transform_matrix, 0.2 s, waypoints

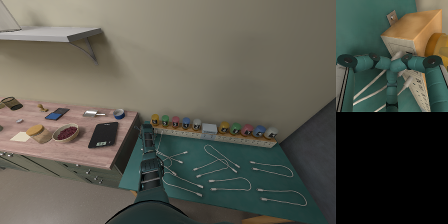R 684 -135 40, 47 -49 -73, -10 -86 51, 0, tips 0 -10 137, 4 3 134, -9 5 138. Base. Head -23 43. Camera 107 -32 801, 68 -28 -68, -39 -92 0
matrix: 0.875 -0.098 0.474 0.684 0.168 -0.857 -0.487 -0.135 0.455 0.506 -0.733 0.040; gripper: 0.000; thumb: 0.000 -0.010 0.137; index: 0.004 0.003 0.134; middle: -0.009 0.005 0.138
base: 0.000 0.000 0.000
head: -0.398 0.748

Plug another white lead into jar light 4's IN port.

matrix: 0.874 -0.100 0.476 0.682 0.168 -0.857 -0.487 -0.134 0.457 0.506 -0.732 0.041; gripper: 0.018; thumb: 0.000 -0.019 0.136; index: 0.016 0.009 0.136; middle: -0.016 0.010 0.136
